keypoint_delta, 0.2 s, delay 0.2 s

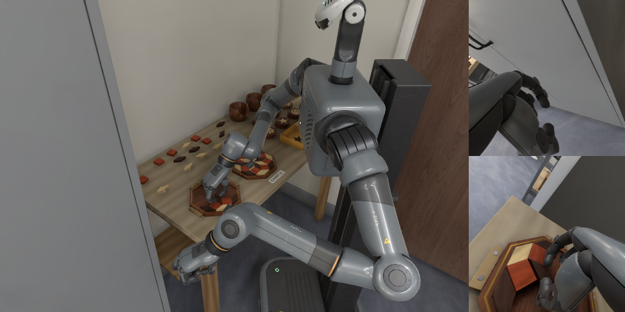R -73 850 888, -1 100 -1, -78 -1 -63, 8, tips 17 29 108, 25 62 110, 6 45 64, -13 42 57. L -108 763 510, 0 100 -1, 99 1 16, 13, tips 17 -26 108, 26 -67 109, 6 -44 74, -13 -40 67. Base. Camera 868, -1 59 80, 100 1 0

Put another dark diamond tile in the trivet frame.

R500500500497500497504500502m500500500r500499500 L500500500504500501496500499t500500500i500500500m500500500r500500500 B500500500
